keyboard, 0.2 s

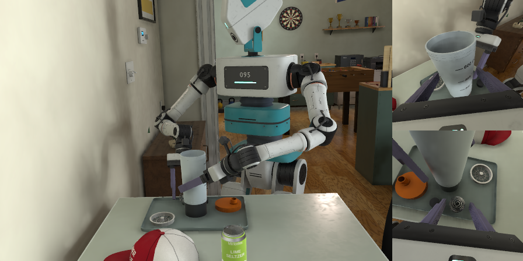R -72 568 1315, 0 86 -50, -100 0 0, 73. L -34 482 1231, -69 50 52, 60 0 80, 117. Base. Camera 603, -1 23 97, 100 5 0

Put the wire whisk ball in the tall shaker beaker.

L> x40
